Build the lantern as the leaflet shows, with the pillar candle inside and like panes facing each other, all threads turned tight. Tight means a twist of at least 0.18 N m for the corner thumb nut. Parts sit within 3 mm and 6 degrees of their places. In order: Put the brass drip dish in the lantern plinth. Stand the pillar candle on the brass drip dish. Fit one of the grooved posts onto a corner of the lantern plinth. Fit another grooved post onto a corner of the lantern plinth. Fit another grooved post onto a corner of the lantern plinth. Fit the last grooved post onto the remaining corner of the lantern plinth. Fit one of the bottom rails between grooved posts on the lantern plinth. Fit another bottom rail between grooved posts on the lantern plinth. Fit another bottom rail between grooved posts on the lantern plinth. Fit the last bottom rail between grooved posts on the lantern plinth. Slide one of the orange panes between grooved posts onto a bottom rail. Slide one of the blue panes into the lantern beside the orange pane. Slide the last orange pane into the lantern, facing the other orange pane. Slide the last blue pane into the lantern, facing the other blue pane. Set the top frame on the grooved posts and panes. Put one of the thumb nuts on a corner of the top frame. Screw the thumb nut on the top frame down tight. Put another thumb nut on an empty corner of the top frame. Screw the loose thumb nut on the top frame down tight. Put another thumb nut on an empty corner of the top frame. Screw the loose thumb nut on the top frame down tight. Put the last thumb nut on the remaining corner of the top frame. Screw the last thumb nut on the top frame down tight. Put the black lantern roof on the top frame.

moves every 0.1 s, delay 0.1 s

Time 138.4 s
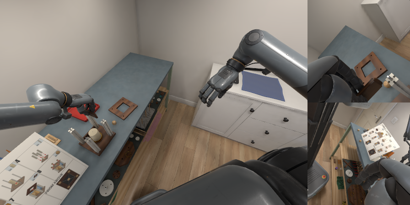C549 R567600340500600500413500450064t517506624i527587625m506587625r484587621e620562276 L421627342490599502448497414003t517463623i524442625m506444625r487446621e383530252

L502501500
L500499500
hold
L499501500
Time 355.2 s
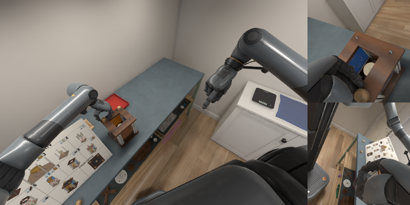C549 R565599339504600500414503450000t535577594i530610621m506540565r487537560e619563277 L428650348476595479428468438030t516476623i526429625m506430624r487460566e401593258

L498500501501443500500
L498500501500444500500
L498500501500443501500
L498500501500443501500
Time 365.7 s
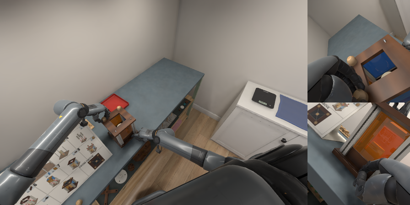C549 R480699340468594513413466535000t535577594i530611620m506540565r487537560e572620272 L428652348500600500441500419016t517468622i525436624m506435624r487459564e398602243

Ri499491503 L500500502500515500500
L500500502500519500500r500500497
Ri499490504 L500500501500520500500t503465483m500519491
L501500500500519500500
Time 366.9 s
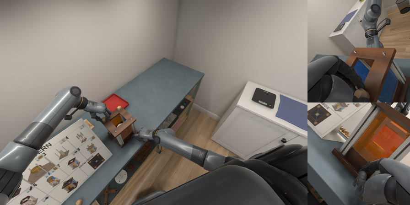C549 R480699340468594513413465535000t535577594i530611621m506540565r487537560e572620272 L427651348500600501403500478015t521467622i525435624m506437624r486458556e401592259

L500502500499501500500
hold
Ri499490503
L501501499t497466483
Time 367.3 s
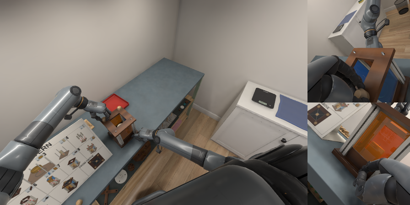C549 R480699340468594513413465535000t535577594i530610620m506540565r487537560e573620272 L427652349500600501402501478015t521467622i525435624m506437624r486457556e401592260

L501501499499501500500
L500502499499506500500
R502508500 L500502500499511501500
L500502500499513501500
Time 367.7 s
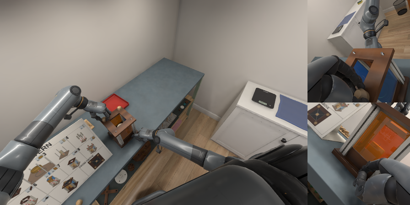C549 R480699340468594513413466535000t535577594i530610620m506540565r487537560e572620273 L427651348501600501401501484015t520467622i525435624m506437624r486457556e402591262

Ri499490503 L500502499499513500500t497466483
L500502499499513500500
L500502499499513501500
L500502499499510501500
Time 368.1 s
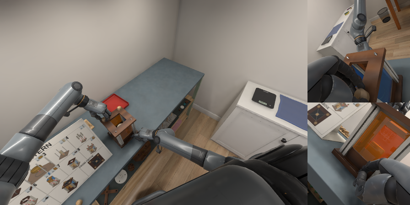C549 R480699340468594513413466535000t535577594i530610620m506540565r487537560e572620272 L427651348501600501400501500015t519467622i525435624m506437624r486457556e404589266

L500502499499507501500
L500502499499505501500
L499501501500498500500
hold
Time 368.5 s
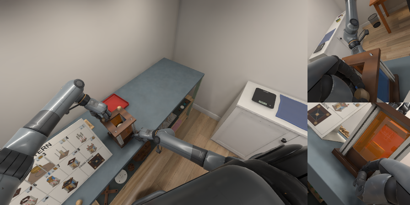C549 R480699340468594513413466535000t535577594i530610620m506540565r487537560e572620272 L427651349501600501400501510015t518467622i525435624m506437624r486457556e405588268

hold
L500500500
hold
Lt498479492i499513496m500511495
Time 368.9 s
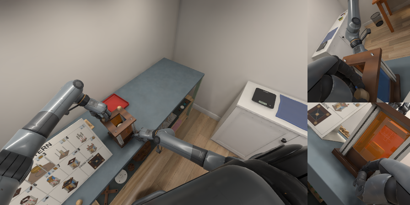C549 R480699340468594513413466535000t535577594i530610620m506540565r487537560e572620272 L427651349501600502400501507015t518467622i525435624m506437624r486457556e405589267

Ri499490504 Lt500496499i500502499m500502499
Lt500501500i500499500m500499500
Lt500501500i500498500m500498500
Lt499501499i500498500m500498500
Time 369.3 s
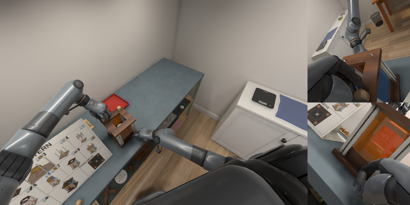C549 R480699340468594513413466535000t535577594i530610621m506540565r487537560e572620272 L427651349501600502400501507018t518469623i525434624m506436624r486457556e405588267

Ri499490503 Lt500501499i500497500m500498500
Lt500506500i501493500m500493500r500501503
Lt500508501i500495500m500493500r500502506
Ri499489503 Lt499507501i500497500m500495500r500503507
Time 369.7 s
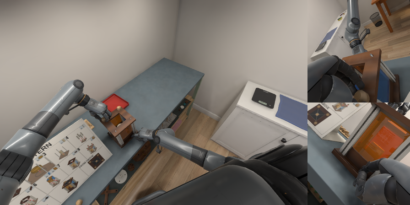C549 R480699340468594513413466535000t535577594i530610621m506540565r487537560e572620273 L427651348501600501400501507025t518473622i526431624m506432625r486458557e405588268

Lt499503501m500499500r500501506
Lr500500505
hold
hold
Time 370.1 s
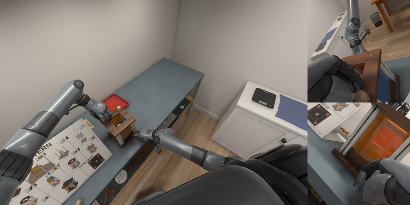C549 R480699340468594513413466535000t535577594i530610620m506540565r487537560e572620272 L427651348501600501400501507035t517479624i526428625m506428625r487460565e405588268

hold
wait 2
L500501503
hold
hold
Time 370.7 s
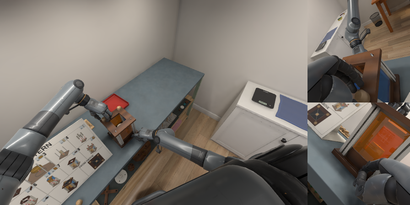C549 R480699340468594513413466535000t535577594i530610620m506540565r487537560e572620273 L427651349501600502400501507035t517479624i526428625m506428625r487460566e406588268

hold
L500489502t500503500i500497500m500497500
L500475502499501500500
Ri499489504 L499461499
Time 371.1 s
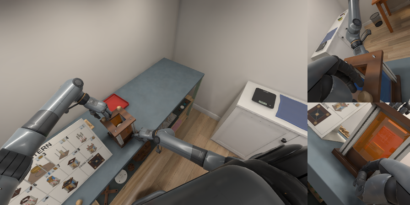C549 R480699340468594513413466535000t535577594i530610620m506540565r487537560e572620272 L427646349501600501400500508038t517481624i526426625m506426625r487460566e404587268

L498454492
L492460474500500501500
L486473455e465501456
L481492445499498499500
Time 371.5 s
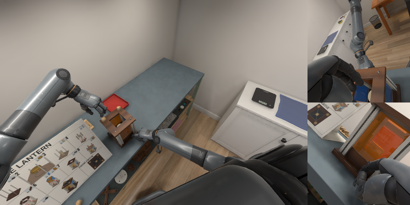C549 R479699340468594513413465535000t535577594i530611620m506540565r487537560e572620272 L425630341499600502400499508040t517482624i526425625m506425625r487460566e396585262

L478508442499497499500
L477518442499497499500
L476523444499497499500
L475525445499496500500
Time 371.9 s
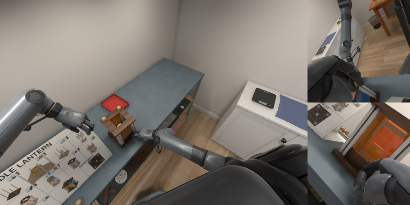C549 R480699340468594513413465535000t535577594i530610621m506540565r487537560e572620273 L415634312500600502400500504040t517482624i526425625m506425625r487460566e383587229

L474526446499496500500
L473527447499496500500
Ri499489503 L472527447499496499500
L472527448499496499500
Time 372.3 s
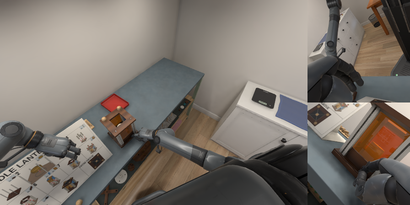C549 R480699340468594513413465535000t535577594i530610621m506540565r487537560e572620273 L403646288500600501400500497040t517482624i526425625m506425625r487460566e381582205

L472527449499496500500e502479460
L472527449499496501500
L471527449499496500500
L471527449499496500500
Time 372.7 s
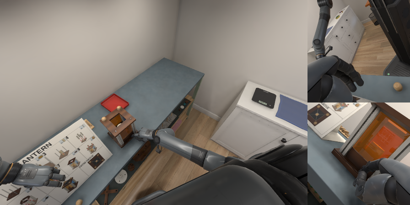C549 R480699340468594513413466535000t535577594i530610621m506540565r487537560e572620273 L391657265500600501400500491040t517482624i526425625m506425625r487460566e383574188

L470527449499496500500
L470527450499496500500
L470528450499496500500
L470528450499495501500
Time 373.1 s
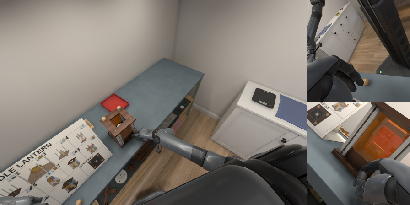C549 R480699340468594513413466535000t535577594i530610621m506540565r487537560e572620273 L379668245500600501401500486040t517482624i526425625m506425625r487460566e386572180

L471527452499495501500
L474525457499495500500e505507496
L478521463499495500500
L483516473499496500500
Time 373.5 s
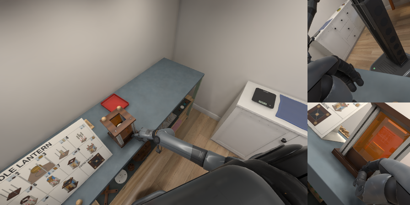C549 R480699340468594513413466535000t535577594i530610621m506540565r487537560e572620273 L366680222500600500403500477040t517482624i526425625m506425625r487460566e390575176

L489511483499497500500
L495505493499498501500
hold
hold
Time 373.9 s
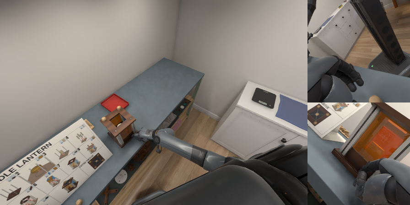C549 R480699340468594513413466535000t535577594i530610621m506540565r487537560e572620272 L363683217500600500403500474040t517482624i526425625m506425625r487460566e391577176

hold
L499500501
hold
L500505500
L501513498
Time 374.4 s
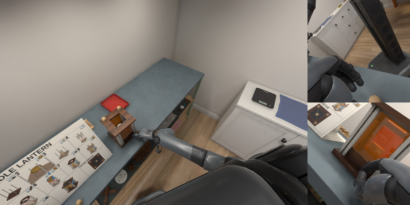C549 R480699340468594513413466535000t535577594i530610620m506540565r487537560e572620272 L363683217499600499403499474040t517482624i526425625m506425625r487460566e391578176

L502519497500500499500
L501522498
L500520500
L501517501
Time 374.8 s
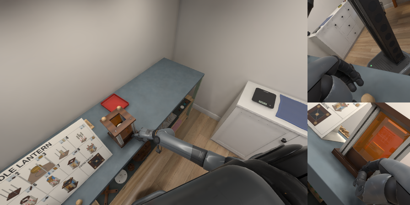C549 R480699340468594513413466535000t535577594i530610620m506540565r487537560e572620272 L363691215500600500403500474040t517482624i526425625m506425625r487460566e392585179

L500512501
hold
Ri499490504
L500500501
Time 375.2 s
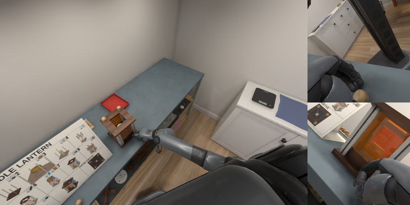C549 R480699340468594513413466535000t535577594i530610620m506540565r487537560e572620272 L363695215500600500403500474040t517482624i526425625m506425625r487460566e393587181

hold
Ri499490503 Lt500493500i500505500m500505500
Ri499489503
Lm500505500
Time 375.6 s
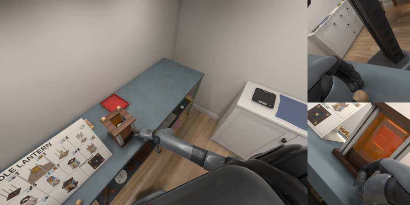C549 R480699340468594513413466535000t535577594i530610621m506540565r487537560e572620272 L363695215500600499403500474032t517477624i526428625m506429625r487460566e393587181

Lt500495500i500505500m500505500
Lt500495500i500505500m500505500
Lm500505500
Lt500495500i500505500m500505500
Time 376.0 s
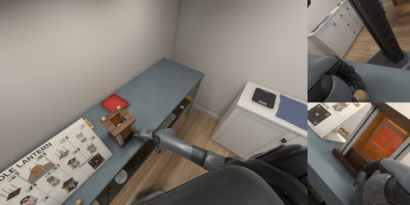C549 R480699340468594513413466535000t535577594i530610621m506540565r487537560e572620272 L363695215500600499403500474023t517472624i525433625m506434625r487460566e393587181

Lt500500499i500505500m500501500
hold
Lt500495499i500501500m500503499
Lt501487497i500503499m500506498r500500498
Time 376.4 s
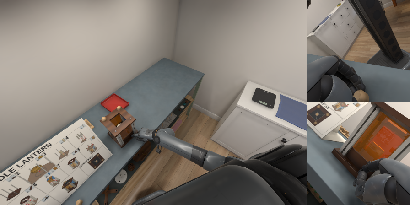C549 R480699340468594513413466535000t535577594i530610621m506540565r487537560e572620272 L363695215500600499403500474020t517472623i525437625m506435625r487460566e393587181

Lt502483496i500505498m500508497r500500497
hold
Li500506498r500500497
Lm500508497r500500497
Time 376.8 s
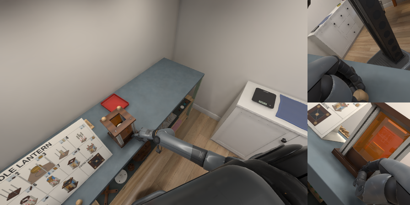C549 R480699340468594513413466535000t535577594i530610621m506540565r487537560e572620272 L363695215500600499403500474017t517469623i525437624m506435625r487460564e393587181

Lt501485496
Lm500509497r500500497
L501496504i499507498
L505489509t501484495r500499497
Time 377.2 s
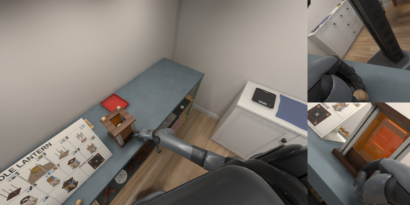C549 R480699340468594513413466535000t535577594i530610621m506540565r487537560e572620272 L364694216500600500403500474017t517469624i525437624m506435625r487460560e393587180

L512485520500498500500m500509496
L523485534500496500500m500510496r500499498
L531484543500494500500t502483495r500499498e498488494
L535482546500493500500i499508498e497488496
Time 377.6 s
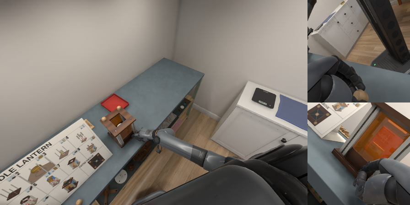C549 R480699340468594513413466535000t535577594i530610621m506540565r487537560e572620273 L373688229500600499405500469016t517469624i525437624m506436625r487458557e392582177

Ri499489503 L537481546500494500500t502481494m500511496r500499499e498492497
L537480546500494500500e497494500
L538479545501494499500i499508497e496495502
L537478544501494499500
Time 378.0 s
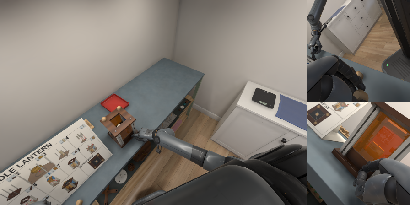C549 R480699340468594513413466535000t535577594i530610620m506540565r487537560e572620273 L388680246500600499408499461016t517469624i525437625m506436625r486457556e391579176

L537478544500494500500
L538477544500494500500
L538477544501494500500
L537477545501493500500
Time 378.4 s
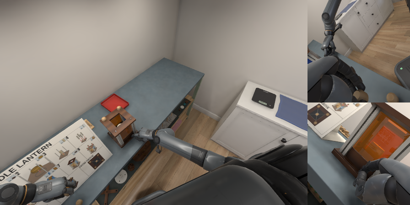C549 R480699340468594513413466535000t535577594i530610620m506540565r487537560e572620272 L405670265500600499412499453016t517469624i525437624m506436625r486457556e389579180

L537478545500493499500
L537478545500493499500
L536478546500493500500
Ri499490504 L535478547501494500500
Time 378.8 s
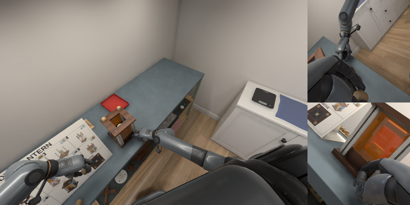C549 R480699340468594513413466535000t535577594i530610620m506540565r487537560e572620272 L422660284500600499417499444016t517469624i525437624m506436625r486457556e388586189

L534479548501493499500
L533480549500493499500
Ri499489504 L531481550500493500500
L529483551500492500500e516524548
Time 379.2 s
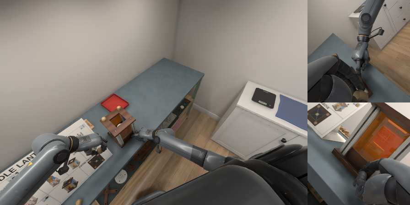C549 R480699340468594513413466535000t535577594i530611621m506540565r487537560e572620273 L437651306500600499423500436016t517469624i525437624m506436625r486457556e390598206

Ri499490503 L526487549500492500500
L521492545501492500500
L515497536501493500500
Ri499489503 L508502525501494499500
